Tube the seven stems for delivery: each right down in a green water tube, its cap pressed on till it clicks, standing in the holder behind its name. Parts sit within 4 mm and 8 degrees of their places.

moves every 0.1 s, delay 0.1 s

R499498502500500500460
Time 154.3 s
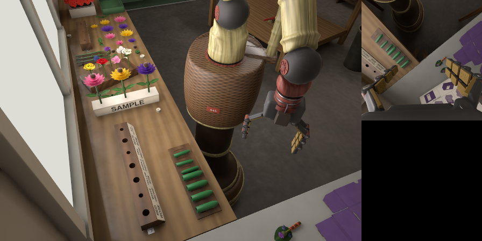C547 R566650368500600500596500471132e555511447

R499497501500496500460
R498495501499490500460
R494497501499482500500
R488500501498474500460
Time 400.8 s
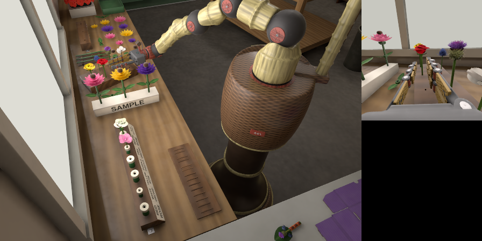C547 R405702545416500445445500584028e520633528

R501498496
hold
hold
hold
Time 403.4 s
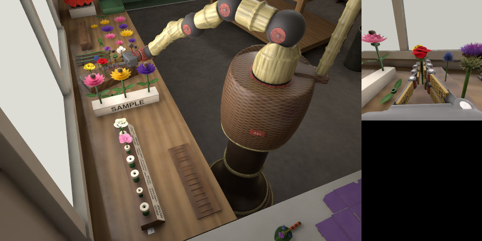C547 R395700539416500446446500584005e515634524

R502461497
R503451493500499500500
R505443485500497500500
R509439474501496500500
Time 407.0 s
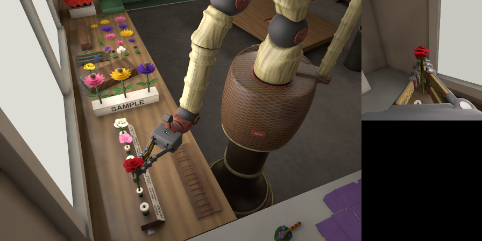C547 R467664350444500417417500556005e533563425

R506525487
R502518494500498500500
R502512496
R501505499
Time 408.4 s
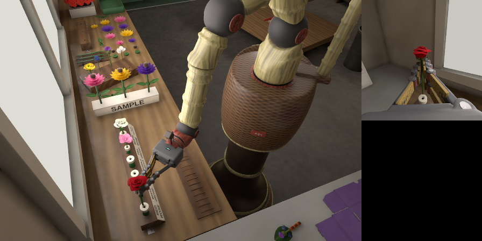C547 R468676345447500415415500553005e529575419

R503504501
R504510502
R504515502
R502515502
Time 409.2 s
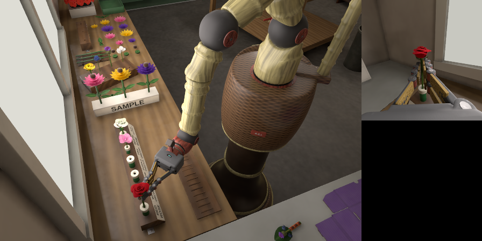C547 R469688345447500415415500553005e526585417

R502531501
R501524501
R501513501
hold
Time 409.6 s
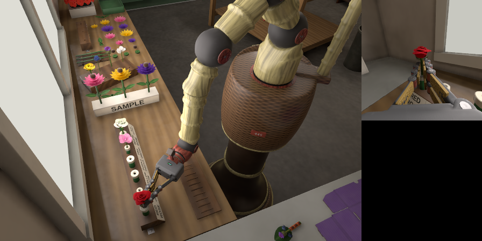C547 R469700345447500415415500553005e524597416

R502498501
hold
hold
hold
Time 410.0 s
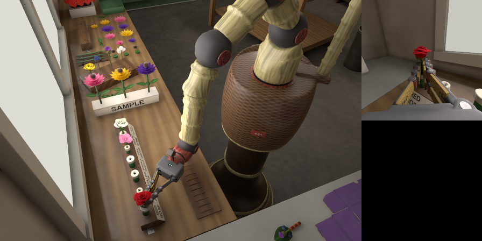C547 R469701345447500415415500553005e524598415

R501498500500500500536
R501498501
R501498501
hold
hold
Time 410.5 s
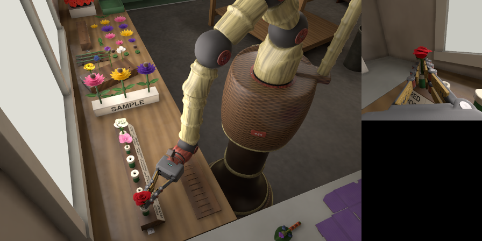C547 R469701345447500415415500553010e524598415

hold
hold
hold
hold
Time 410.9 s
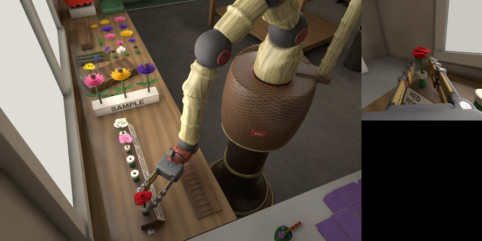C547 R469701345447500415415500553042e524598415

hold
R501500501
R501503501
R503504500
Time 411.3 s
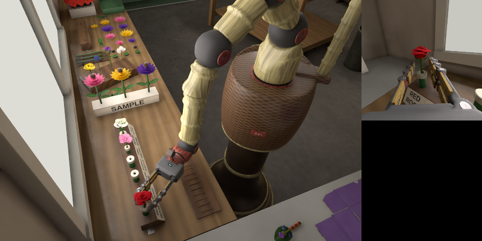C547 R469701345447500415415500553042e524598415

R505503498
R508500503
R511498513
R514496524
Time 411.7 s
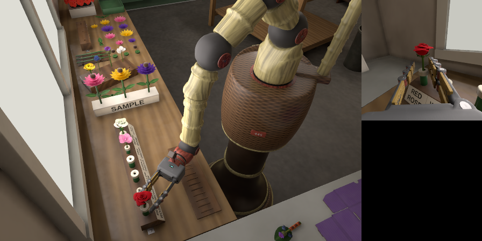C547 R470703345447500415415500553042e524600415

R516493530
R516485536501502499486
R514473542502504498500
R512464549504505497500
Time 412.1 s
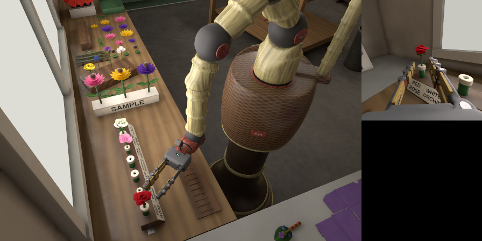C547 R476701356446501416416500554042e524596421

R509460556506506496500
R505461560507507495500
R501463563507507495500
R498466564507507494500
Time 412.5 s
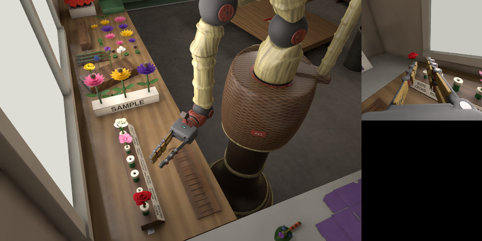C547 R480685380439513422421500562028e526574434

R497468565507508494500
R496470566507508494500
R495472567506508495500
R493474568505509495500
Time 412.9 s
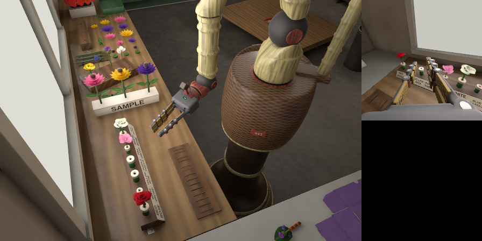C547 R478673406433526431428500569028e532554453

R491477568505509495500
R490479568504509495500e530471534
R489480569504509496500
R490483570503510496500
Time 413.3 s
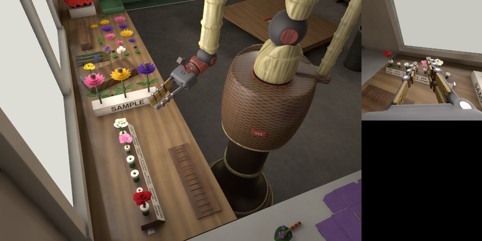C547 R475666430428534439436500576028e541539469

R489484571503510497500
R487488571502510497500
R486490571502510498500
R486492571501510499500
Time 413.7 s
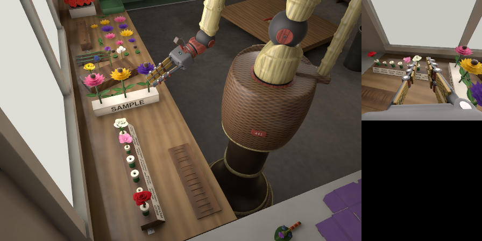C547 R470660461422540451447500585028e549532480

R486494571501511500500
R484496572500511501500
R484499571500511502500
R483502571499511503500
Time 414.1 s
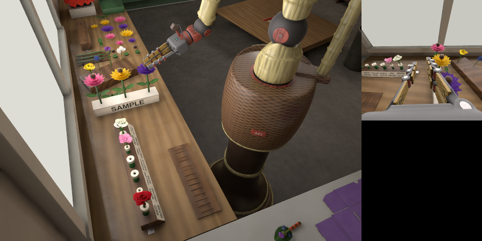C547 R465658485417540461457500590028e551532491

R483504570499511504500
R482507569499511505500
R481510568499512506500
R480514567499512507500
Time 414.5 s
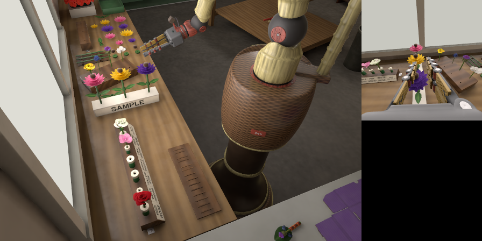C547 R458660513411535472470500595028e548540504

R479517566499512507500
R477521564499512508500
R476525562499512509500
R475530558500512511500
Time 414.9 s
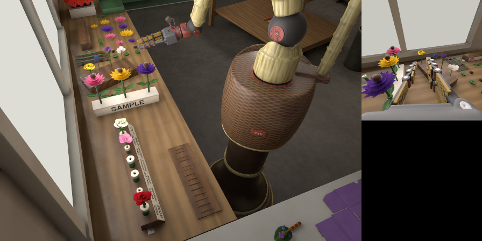C547 R450667539405525484484500599028e544554517

R474534556500512511500
R473539551500512511500
R472543545500511510500
R473544534501510508500
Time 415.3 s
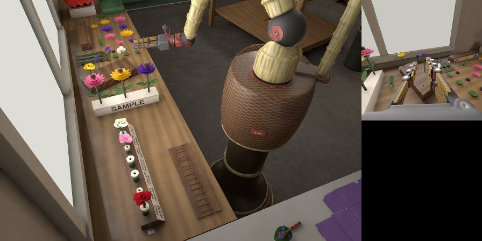C547 R439681562401511498498500600028e537579528

R475541525501509506500
R479535515501507504500
R484529509500506503500
R488521505
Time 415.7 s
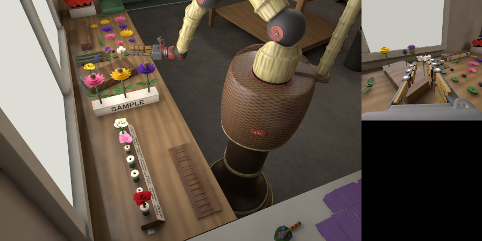C547 R429698573400502508508500600028e530604531

R491514503500503501500
R495508501501502500500
R498503500
hold
